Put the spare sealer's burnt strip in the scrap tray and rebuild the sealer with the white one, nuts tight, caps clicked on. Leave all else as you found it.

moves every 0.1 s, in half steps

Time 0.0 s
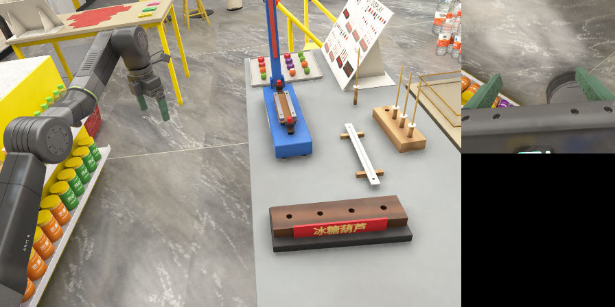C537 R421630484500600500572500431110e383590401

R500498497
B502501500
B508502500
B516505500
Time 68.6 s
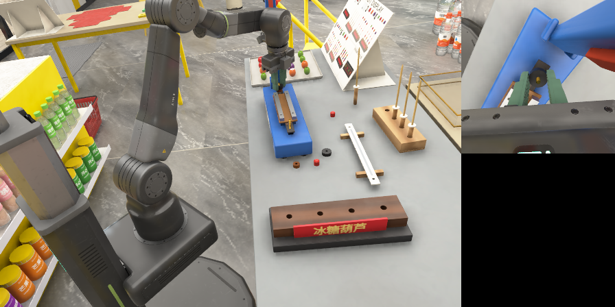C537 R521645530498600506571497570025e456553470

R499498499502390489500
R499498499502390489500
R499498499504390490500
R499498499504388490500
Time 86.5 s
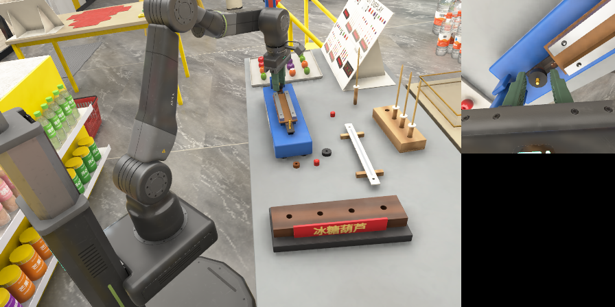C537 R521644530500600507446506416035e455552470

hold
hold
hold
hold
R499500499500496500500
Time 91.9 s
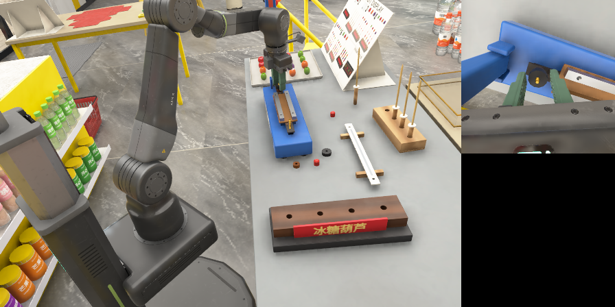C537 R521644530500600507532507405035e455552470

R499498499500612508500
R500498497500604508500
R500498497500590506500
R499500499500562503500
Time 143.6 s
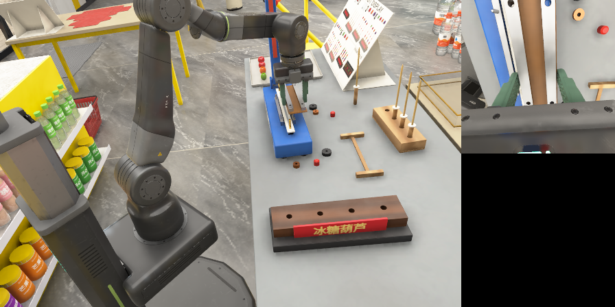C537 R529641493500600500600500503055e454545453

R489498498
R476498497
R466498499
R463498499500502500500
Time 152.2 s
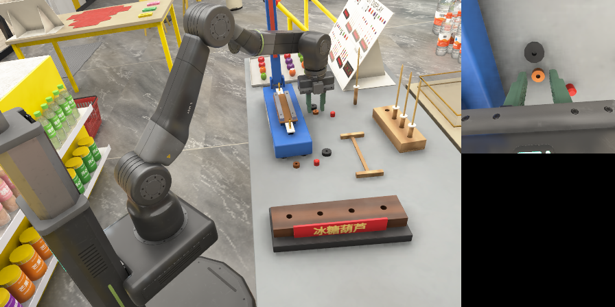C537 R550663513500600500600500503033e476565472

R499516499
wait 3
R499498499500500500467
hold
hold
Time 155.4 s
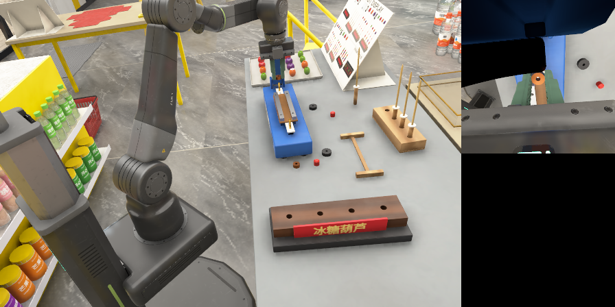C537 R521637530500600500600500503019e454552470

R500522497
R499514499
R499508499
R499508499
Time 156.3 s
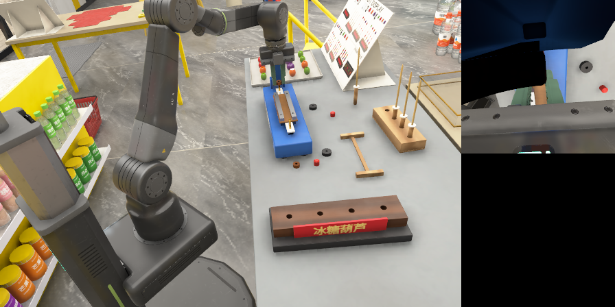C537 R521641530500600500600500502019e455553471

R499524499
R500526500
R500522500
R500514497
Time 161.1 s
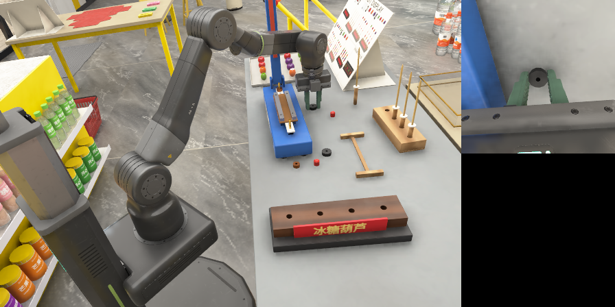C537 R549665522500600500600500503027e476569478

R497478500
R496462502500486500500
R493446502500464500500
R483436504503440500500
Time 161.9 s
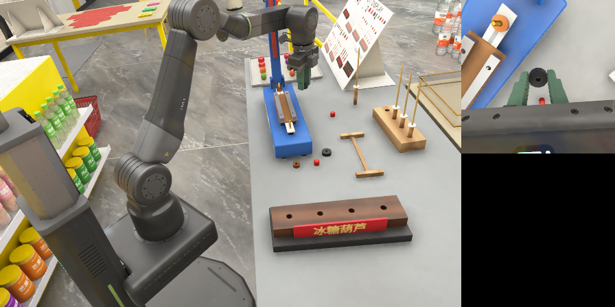C537 R541643524500600506562495578027e467559472

R455448513504404496500
R452450513503404494500
R448452512501404493500
R448458512500410494500
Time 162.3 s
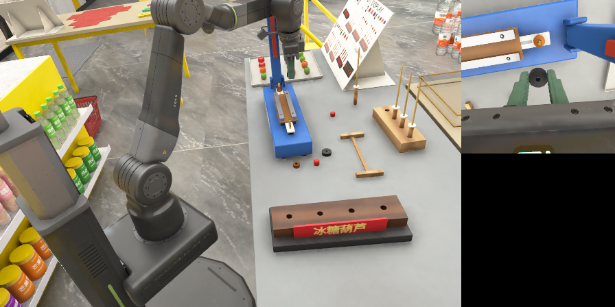C537 R530632527500600507495493600027e459553469

R449464511500422494500
R456474509500442497500
R464490507501468499500
R479502505500488500500
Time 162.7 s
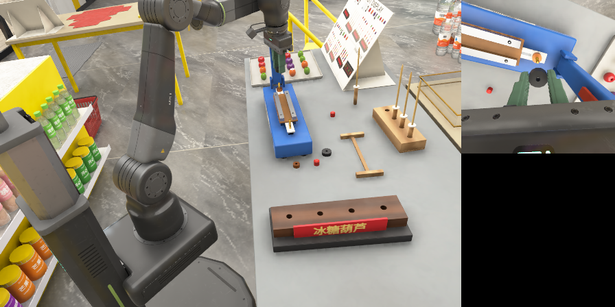C537 R522629530500600507460493591027e453550467

R490506502
R497506500500500500500
hold
hold
hold
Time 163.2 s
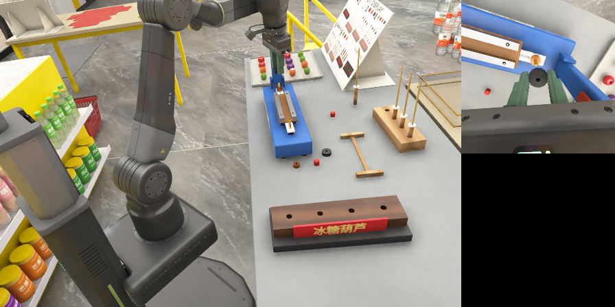C537 R521630530500600507460494591027e453550467

R500512497
R500524497
R500534497
R498538496
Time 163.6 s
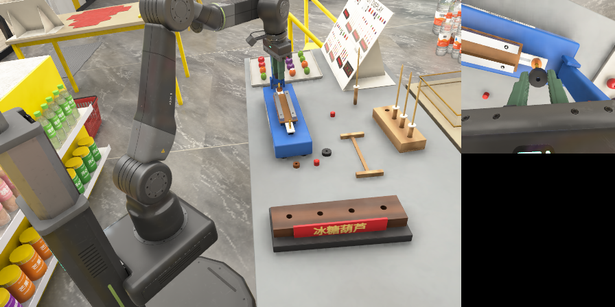C537 R521636530500600507460494591027e453551468

R499530499
R499518499
R499512499
R499510499
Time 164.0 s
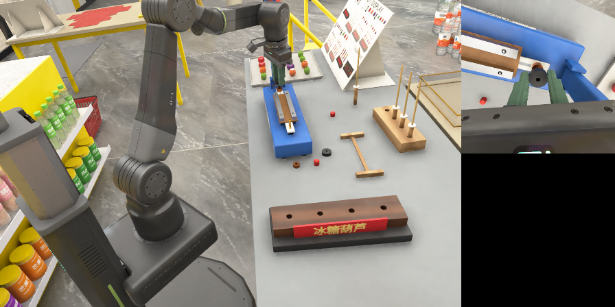C537 R521640530500600507460494591027e454551469

hold
hold
hold
R499506499
R499514499
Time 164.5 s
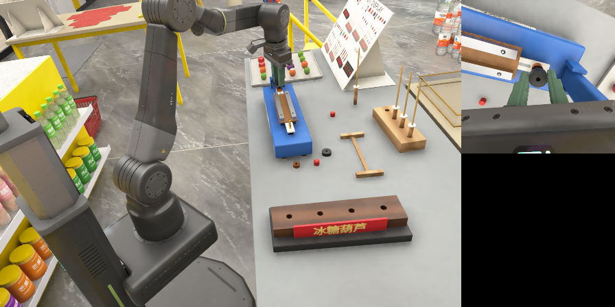C537 R521641530500600507460494591027e454552469

R499516499
R500514497500504500500
R500508497501528501500
R500502497500558503500
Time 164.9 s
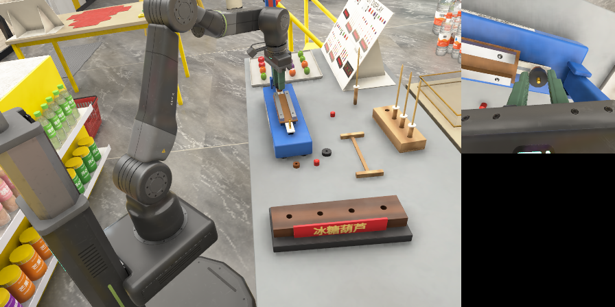C537 R521644530500600507468494594027e455552470

R500502497500580506500
R500502497500594508500
R500502497503600508500
R500502497502602507500
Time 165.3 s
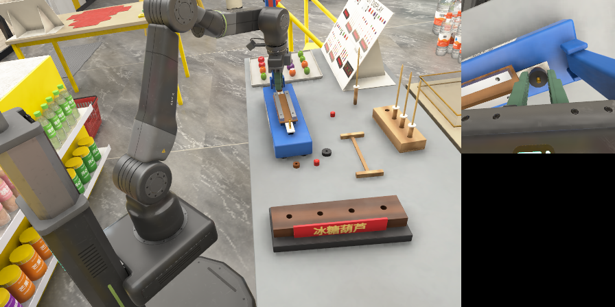C537 R521644530500600506533494594027e455552470

R500502497502602507500
R500502497502602507500
R498502496502602507500
R498500496500602508500
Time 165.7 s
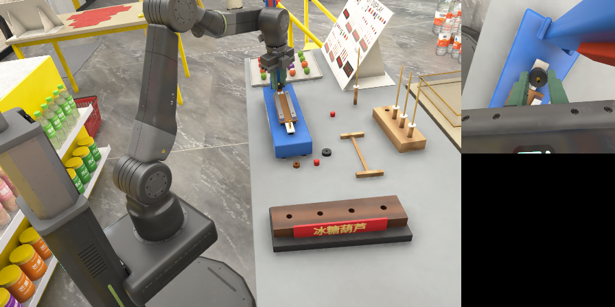C537 R521644530500600507589496546027e455552470

R498500496499600507500
R498500496499600507500
R498500496500602508500
R497500497499602510500
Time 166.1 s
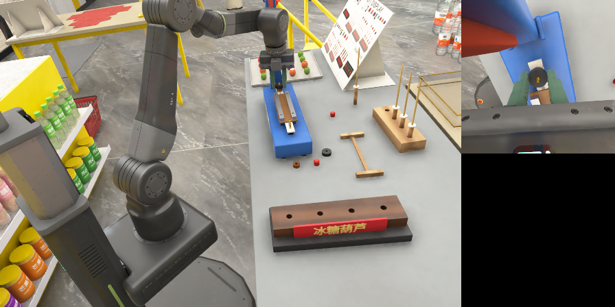C537 R521644530501600507596501473027e454552469

R499500499499600510500
R499500499502600510500
R499500499502600510500
R499500499502600510500
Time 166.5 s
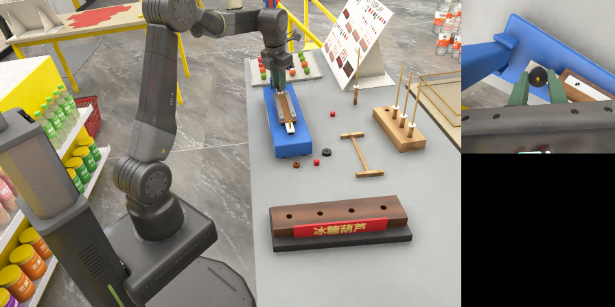C537 R521644530501600506551504414026e454552470

R499500499503600508500
R500500497505598510500
R500498497503588508500
R500498497503572506500
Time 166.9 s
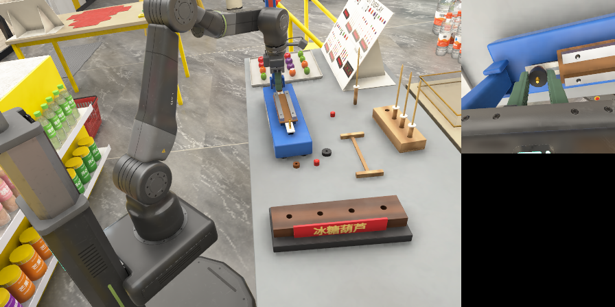C537 R521644530500600506483505402026e455552470

R500498497503542503500
hold
R500498497503502500500
hold
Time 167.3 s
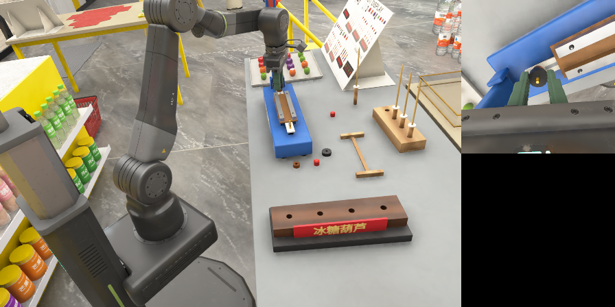C537 R521644530500600506464505407026e455552470

R500498497503500500510
hold
hold
hold
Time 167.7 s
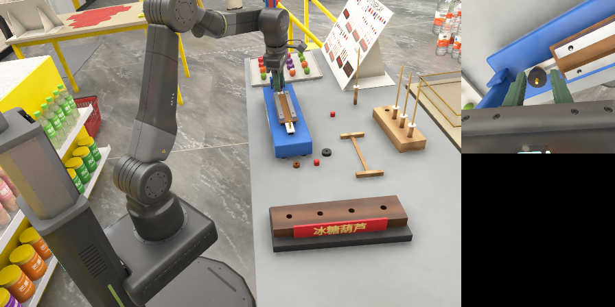C537 R521644530500600507464506407036e455552470

R500498500501494499500
R500500500501470499500
R499500499500442497500
R500498497500420494500
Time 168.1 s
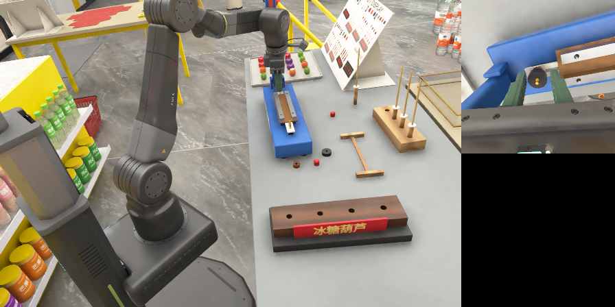C537 R521645530500600507493507400036e455552470

R499496499501406493500
R499498499501402493500
R499498499501400493500
R499498499500400492500
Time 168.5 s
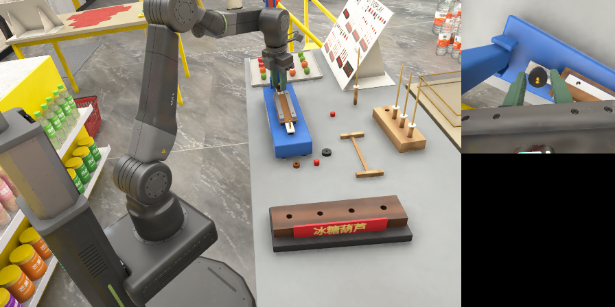C537 R521644530500600507563506422036e455552470

R499498499500400492500
R499498499500400494500
R499498499500400494500
R500498500501400493500
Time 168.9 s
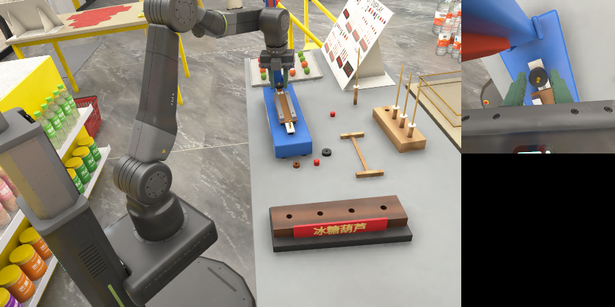C537 R521644530499600507599502486036e455552470

R499498499501400493500
R500498497500400492500
R499498499500400492500
R499498499501400493500
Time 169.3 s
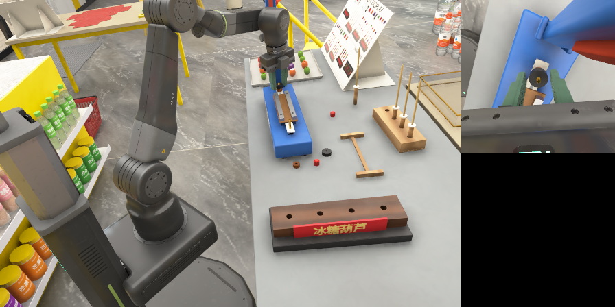C537 R521644530500600507582496558036e455552470

R499498499501400493500
R500498500501400493500
R500498500500400492500
R500500497500400492500
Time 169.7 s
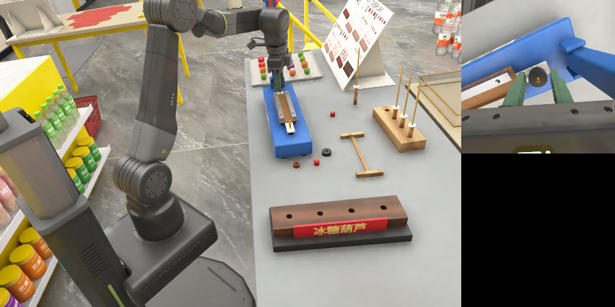C537 R521644530500600507520493598036e455552470

R499498499501402493500
R499498499500414494500
R499498499500430494500
R499498499500458497500
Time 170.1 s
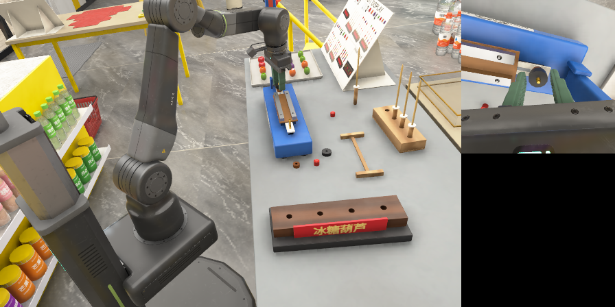C537 R521644530500600507462494592036e455552470

hold
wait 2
R499500499500500500465
hold
hold
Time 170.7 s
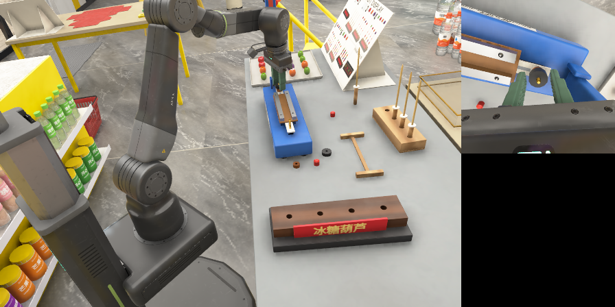C537 R521644530500600507459494591036e455552470

hold
hold
hold
R499498499501516501500
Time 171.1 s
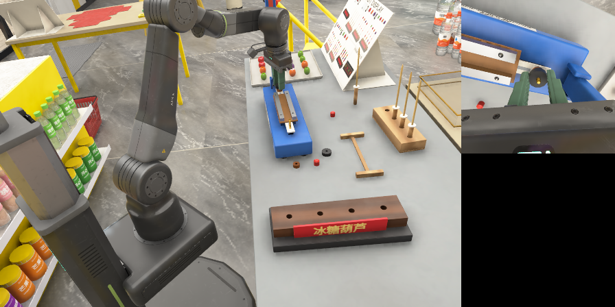C537 R521644530500600506459494591025e455552470

R499498499500544503500
R499498499500570506500
R499498499502588507500
R499498499503596508500
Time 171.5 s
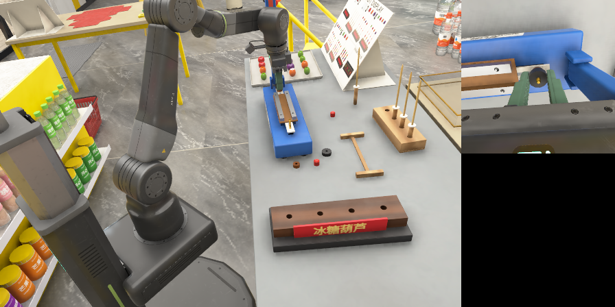C537 R521644530501600505506495600025e455552470

R499498499503600508500
R499498499505600507500
R499498499503600506500
R499498499502600507500
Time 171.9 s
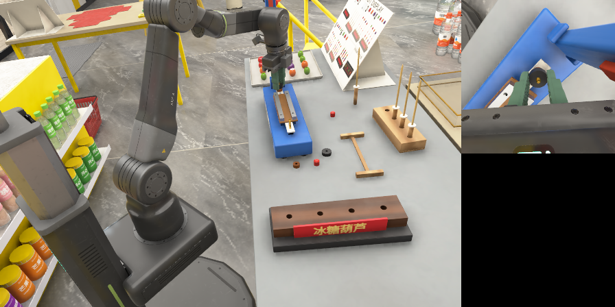C537 R521644530500600506572496569025e455552470

R499498499502600507500
R499498499502600507500
R499498499500600508500
R499498499500600508500
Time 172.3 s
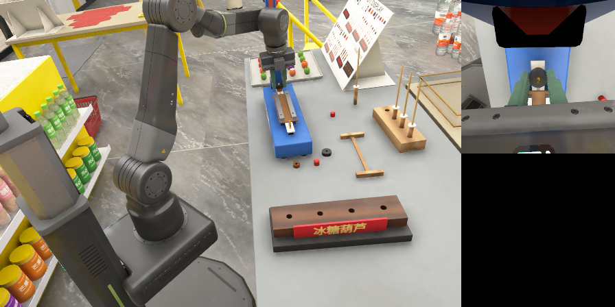C537 R521644530501600507600499501025e455552470

R499498499500600508500
R499498499502600510500
R499498499500600511500
R499498499500602511500
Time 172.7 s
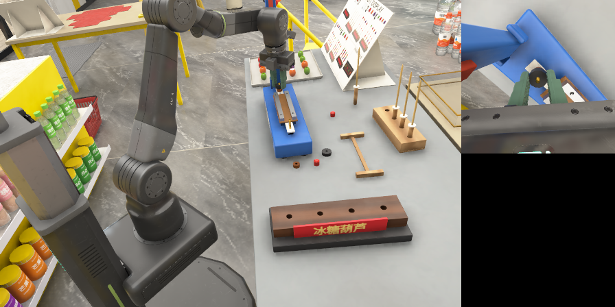C537 R521644530501600506573503432025e454552470

R499498499502602510500
R499498499503600508500
R499498499505600510500
R499498499505594510500
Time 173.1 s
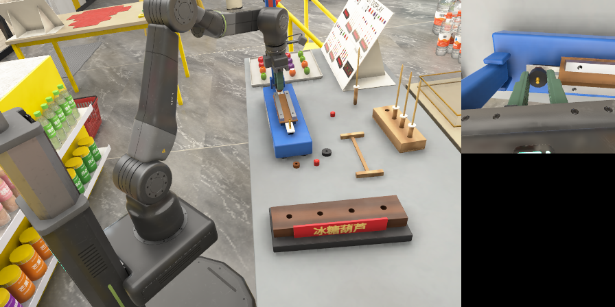C537 R521644530501600505506505400025e455552470

R499498499505582507500
R499498499504556504500
R499498499503526503500
hold
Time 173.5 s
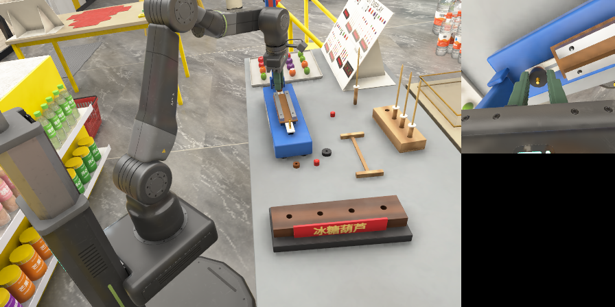C537 R521644530500600506464505407025e455552470

hold
R499498499503500500510
hold
hold
hold
